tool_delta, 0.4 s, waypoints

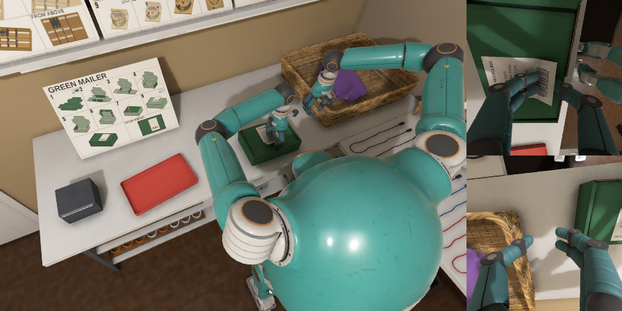R 347 805 780, -1 100 1, -92 -1 -39, 35, tips 0 -26 145, 12 26 146, -12 25 146. L 179 854 659, 1 100 -4, 39 -4 -92, 19, tips 0 20 146, 12 -16 146, -12 -16 146. Base. Camera 936, 1 83 56, 100 -2 0

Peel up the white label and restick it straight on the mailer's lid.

R499500500t500500500i500500500m500500500 L500500505499500500484t500494498i500504499m500503499 B500500500
